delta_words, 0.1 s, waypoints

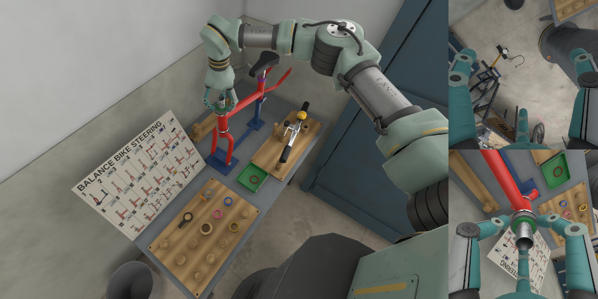R -28 552 567, -1 100 0, -16 0 -99, 47, tips 0 -32 147, 27 16 146, -27 16 147. L -305 303 -157, 0 100 0, 57 0 82, 142, tips 0 82 147, 71 -41 147, -71 -41 147. Base. Camera 897, -3 82 57, 100 3 0

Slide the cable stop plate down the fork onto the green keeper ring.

R up 30 tipaway 0 open 1t500500500i500500500m499500500 L right 0 B499500500
